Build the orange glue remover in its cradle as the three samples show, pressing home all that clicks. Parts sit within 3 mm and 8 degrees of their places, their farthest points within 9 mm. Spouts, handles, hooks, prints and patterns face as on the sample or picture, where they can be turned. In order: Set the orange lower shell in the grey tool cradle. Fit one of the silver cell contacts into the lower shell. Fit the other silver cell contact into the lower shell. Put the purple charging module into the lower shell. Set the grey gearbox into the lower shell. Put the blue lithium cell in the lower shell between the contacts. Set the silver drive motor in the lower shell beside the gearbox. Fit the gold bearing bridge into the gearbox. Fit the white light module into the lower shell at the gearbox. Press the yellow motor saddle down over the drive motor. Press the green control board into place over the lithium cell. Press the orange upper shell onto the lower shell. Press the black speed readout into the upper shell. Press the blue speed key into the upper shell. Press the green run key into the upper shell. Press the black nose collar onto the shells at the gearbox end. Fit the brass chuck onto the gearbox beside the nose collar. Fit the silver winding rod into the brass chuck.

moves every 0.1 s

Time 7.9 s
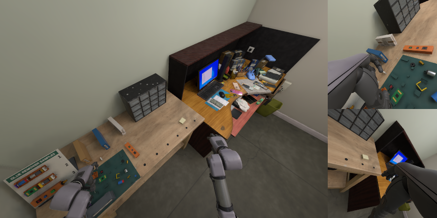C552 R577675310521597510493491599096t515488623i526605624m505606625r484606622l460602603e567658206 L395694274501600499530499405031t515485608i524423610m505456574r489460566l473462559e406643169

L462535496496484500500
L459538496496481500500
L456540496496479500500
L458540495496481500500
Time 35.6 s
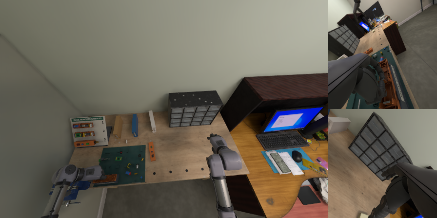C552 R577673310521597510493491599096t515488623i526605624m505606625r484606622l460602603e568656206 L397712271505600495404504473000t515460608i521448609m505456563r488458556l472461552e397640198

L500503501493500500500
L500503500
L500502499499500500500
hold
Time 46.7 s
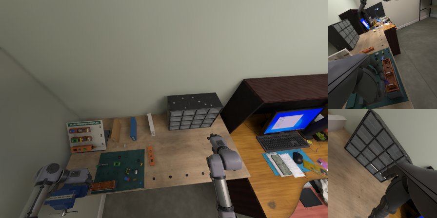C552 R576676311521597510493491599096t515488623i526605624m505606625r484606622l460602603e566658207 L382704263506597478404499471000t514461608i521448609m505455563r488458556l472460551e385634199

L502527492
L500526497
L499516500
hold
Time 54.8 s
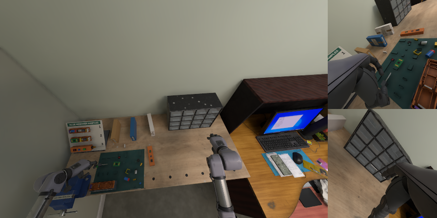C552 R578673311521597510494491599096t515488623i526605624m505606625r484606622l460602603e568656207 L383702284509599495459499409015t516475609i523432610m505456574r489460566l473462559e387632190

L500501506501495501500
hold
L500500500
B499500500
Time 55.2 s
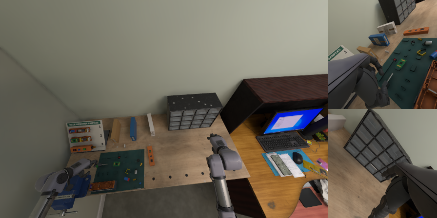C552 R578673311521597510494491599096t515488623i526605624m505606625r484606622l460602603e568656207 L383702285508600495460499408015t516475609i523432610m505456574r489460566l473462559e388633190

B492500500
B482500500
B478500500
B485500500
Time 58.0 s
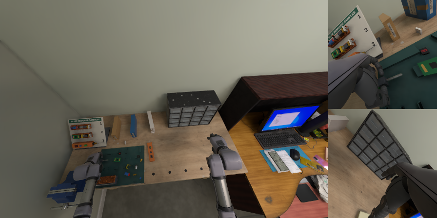C552 R578674311521597511492491599096t515488623i526605624m505606625r484606622l460602603e569657207 L381726300499600500532500405015t516475609i523432610m505456574r489460566l473462559e420651207

L499500500
hold
Lt500497500i500502500
Lt500494500i500505500
hold
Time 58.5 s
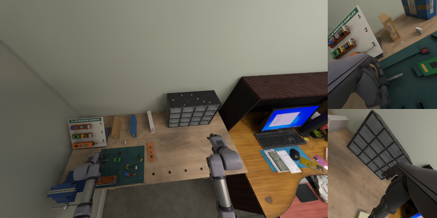C552 R577673310521597510493491599096t515488623i526605624m505606625r484606622l460602603e568656206 L379725300499600500532500405012t516472609i523434610m505456574r489460566l473462559e418650208

Lt500497500i500505500
Li500505500
Lt500499500i500505500
Lt500500498i500503498
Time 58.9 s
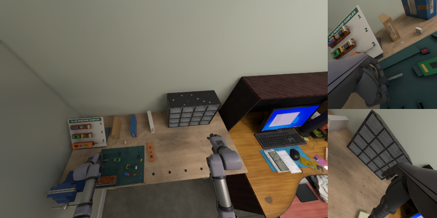C552 R577673310521597511493491599096t515488623i526605624m505606625r484606622l460602603e568656206 L379725300499600500532500405007t515470609i522440610m505456574r489460566l473462559e418650208

Lt501493496i499507495m500500497r500500497l500500498
Lt502486493i499512492
Lt502485493i499512492m500500497r500500497l500500497
Lt502484493i499515492m500500497r500500497
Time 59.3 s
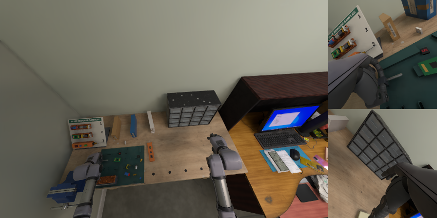C552 R577673310521597510493491599096t515488623i526605624m505606625r484606622l460602603e568656206 L379725300499600500532500405006t515469607i522441609m505456571r489460563l473462557e418650208

Lm500500497r500500497l500500498
Lm500500497r500500497l500500498
Li499515491m500500497r500499497l500500498
hold
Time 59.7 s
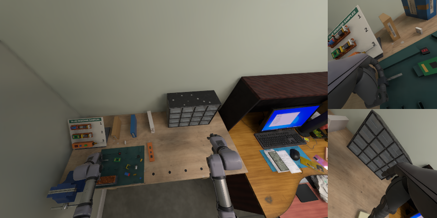C552 R577673310521597511493491599096t515488623i526605624m505606625r484606622l460602603e568656206 L379725300499600500532500405005t515469608i522441610m505456567r489460559l473462554e418650208

Lt503484493m500500497r500499497l500499498
L500497500
L501493499
L505486495m500499498r500499499l500499499
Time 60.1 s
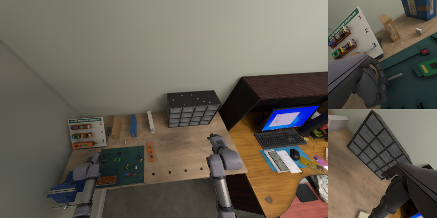C552 R578674311521597511492491599096t515488623i526605624m505606625r484606622l460602603e569657207 L381725300499600500532500405005t515469608i522441610m505456564r488459557l473462552e420651207

L511480488501501500500
L521477476
L532476464502500499500r500499500l500499499
L538477458502501499500
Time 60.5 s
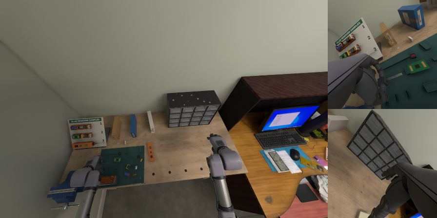C552 R577673310521597510493491599096t515488623i526605624m505606625r484606622l460602603e568656206 L388714291499600502531502405006t515468608i522441610m505455563r488458556l472461551e419651190

L540477455502501499500
L539480457502501499500
L536487461502501500500
L524505474
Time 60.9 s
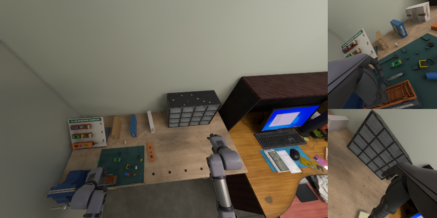C552 R577673310521597510493491599096t515488623i526605624m505606625r484606622l460602603e568656206 L405706272499600505530505405006t515468608i522441610m505455563r488457556l472460551e427649167

L511519488
L503515498500500499500
L501506500
hold
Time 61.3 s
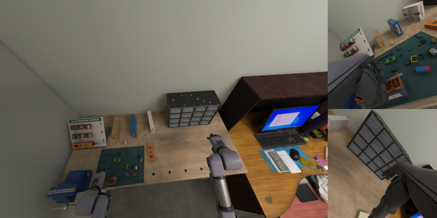C552 R577673310521597511493491599096t515488623i526605624m505606625r484606622l460602603e568656206 L408711269499600505530505405006t515468608i522441610m505455563r488457556l472460551e432649165

hold
L500500500499500500500
L500501501496498501500
L501502501493495501500
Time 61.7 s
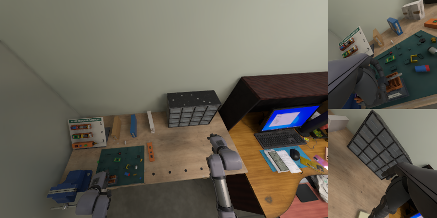C552 R577673310521597510493491599096t515488623i526605624m505606625r484606622l460602603e568656206 L408711269499600503531503405006t515468608i522441610m505455563r488457556l472460551e433649167

L501503501495496501500
L499503500
L498503500i499516490
L498502501
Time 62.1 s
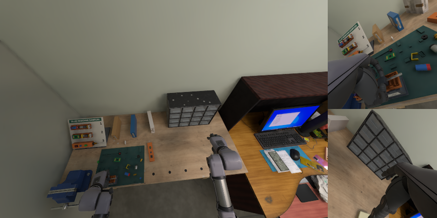C552 R577673310521597510493491599096t515488623i526605624m505606625r484606622l460602603e568656206 L408713269498600498534499406006t515469608i522441610m505455563r488457556l472460551e434651169

L498501501501500502500
L499502499502500505500
L500500499499500499500
hold
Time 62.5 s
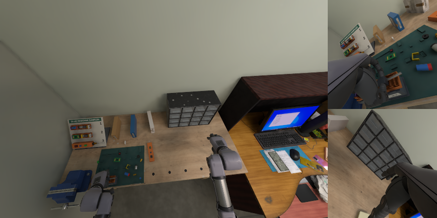C552 R578674311521597511492491599096t515488623i526605624m505606625r484606622l460602603e569657207 L409714269497600499535500406006t515469608i522441610m505455563r488457556l472460551e436652169

hold
hold
hold
hold
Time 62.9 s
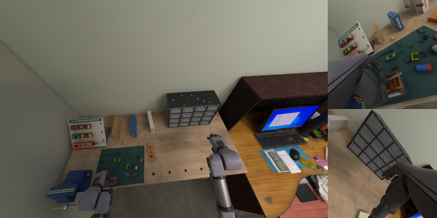C552 R577673310521597511493491599096t515488623i526605624m505606625r484606622l460602603e568656206 L408712269498600498534499406006t515469608i522441610m505455563r488457556l472460551e434651169

L500499500
L500497500
hold
hold
hold
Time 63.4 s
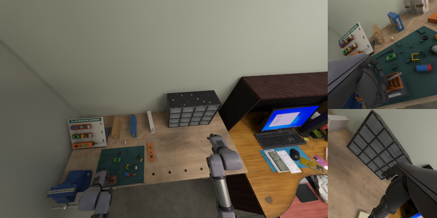C552 R577673310521597511493491599096t515488623i526605624m505606625r484606622l460602603e568656206 L408712269498600498534499406006t515469608i522441610m505455563r488457556l472460551e434651169

L501500500500501500500
L502500500500502501500
L502500499500502501500
L501502499
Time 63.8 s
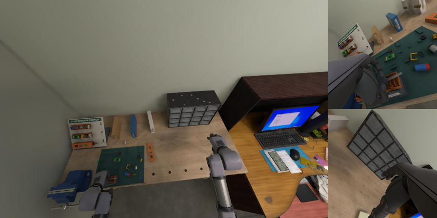C552 R578674311521597511492491599096t515488623i526605624m505606625r484606622l460602603e569657207 L409713269497600498533499405006t515469608i522441610m505455563r488457556l472460551e436652169

L499502500
L497502502
L497501502501500501500
L499501500502500504500
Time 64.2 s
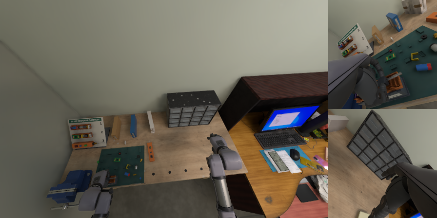C552 R578674311521597511492491599096t515488623i526605624m505606625r484606622l460602603e569657207 L409714270496600499533501405006t515469608i522441610m505455563r488457556l472460551e436652169

L501503498502500505500
L502504498503500505500
L502504498502500504500
L500500500499500498500
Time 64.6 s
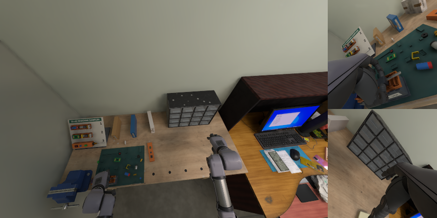C552 R577673310521597510493491599096t515488623i526605624m505606625r484606622l460602603e568656206 L408713269490599502532506405006t515469608i522441610m505455563r488457556l472460551e438651168

L498499501
L498499501499500499500
hold
L499500500
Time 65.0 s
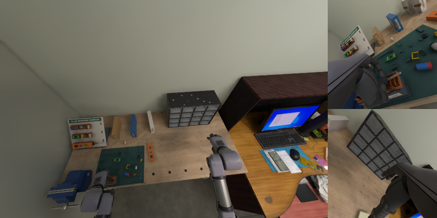C552 R578674311521597511492491599096t515488623i526605624m505606625r484606622l460602603e569657207 L409714269492600501532503405006t515468608i522441610m505455563r488457556l472460551e438652168

hold
hold
L499498500499500499500
L499497500
L499498500500500500500
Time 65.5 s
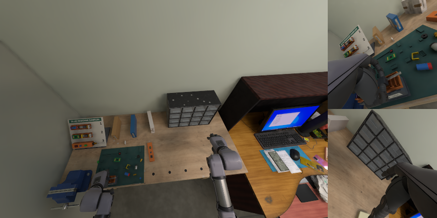C552 R578674311521597511492491599096t515488623i526605624m505606625r484606622l460602603e569657207 L409713269493600500532502405006t515468608i522441610m505455563r488457556l472460551e437652168

hold
hold
hold
L501499500
L502499500499501500500
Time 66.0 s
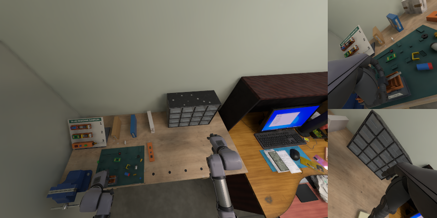C552 R577673310521597511493491599096t515488623i526605624m505606625r484606622l460602603e568656206 L408712270493600500532503405006t515468608i522441610m505455563r488457556l472460551e436651168

L503500499498502500500
L503500499498503500500
L503500499
L501501500t504485494i499516489
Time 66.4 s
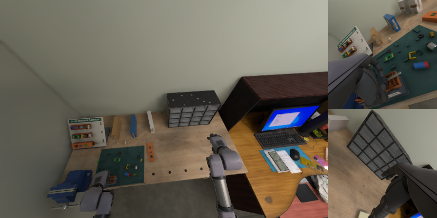C552 R578674311521597511492491599096t515488623i526605624m505606625r484606622l460602603e569657207 L410713269493600498529500404006t515468608i522441610m505455563r488457556l472460551e438652168

L499503500
L498502501
L498501501500500501500
L499501501501500503500
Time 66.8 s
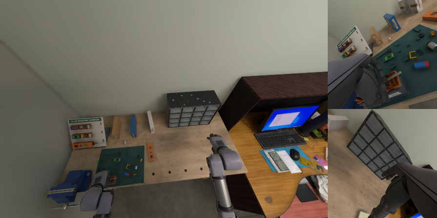C552 R577673310521597511493491599096t515488623i526605624m505606625r484606622l460602603e568656206 L408713269492600498529501404006t515469608i522441610m505455563r488457556l472460551e436651169

L501502499502500504500
L502503498503500505500
L502504499503500505500
hold
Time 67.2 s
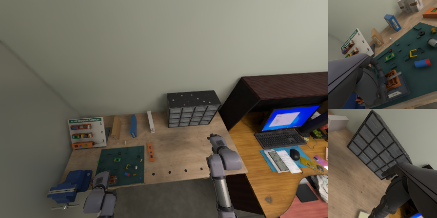C552 R577673310521597511493491599096t515488623i526605624m505606625r484606622l460602603e568656206 L408714269485599502528506404006t515469608i522441610m505455563r488457556l472460551e440651168

hold
hold
Lt502490496i499511493
L500500500t501498499i500503498
Lt500501500i500499500
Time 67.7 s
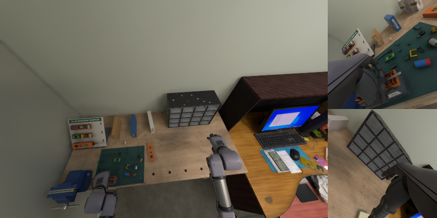C552 R577673310521597511493491599096t515488623i526605624m505606625r484606622l460602603e568656206 L408714269485599502529507404006t515469608i522441610m505455563r488457556l472460551e440651168

hold
Lt500501500i500499500
L501498501t500501500i500499500
L506491502500502500500t500504501i500496500
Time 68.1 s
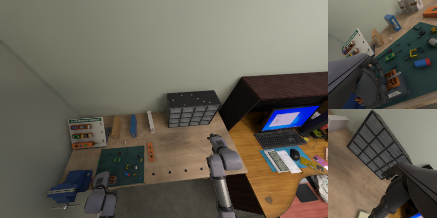C552 R578674311521597511492491599096t515488623i526605624m505606625r484606622l460602603e569657207 L409715269485599502529507405009t515471608i522439610m505455563r488457556l472460551e442652168

L514485505500504498500t501507501i501492500m500501504r500502504l500501503
L530490511499511495500t501505500i501494500m500501506r500501505l501502505
L545499516498518492500t500501500m500500506r500501505l501502506
L548512517497521491500m500500506r500501505l500501505
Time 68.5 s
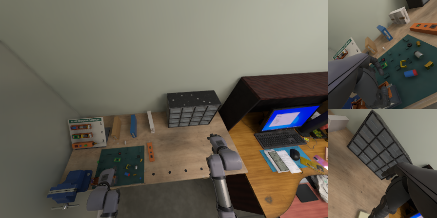C552 R577673310521597511493491599096t515488623i526605624m505606625r484606622l460602603e568656206 L421710274492600503513504401017t516476609i523432610m505456568r488458561l473462556e447652171

L543523516496520492500t500499500m500500505r500501504
L526530510497512495500m500501504r500501504l500500502
L508529503499504497500
L500519498m500500501
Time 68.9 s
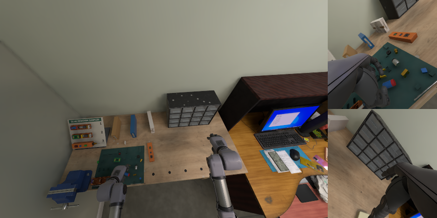C552 R578674311521597511492491599096t515488623i526605624m505606625r484606622l460602603e569657207 L434722278500600500495500400016t515475609i523432610m505457574r489460566l473462559e452655178

L499506499
hold
hold
L500505502
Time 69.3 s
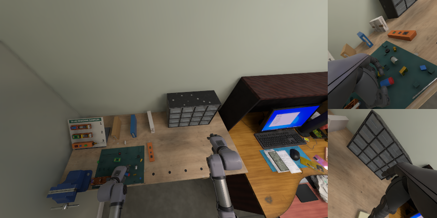C552 R578674311521597511492491599096t515488623i526605624m505606625r484606622l460602603e569657207 L434724278500600500495500400016t516475609i523432610m505456574r489460566l473462559e452655179

L501510504
L501512504
L500510501
L499506499
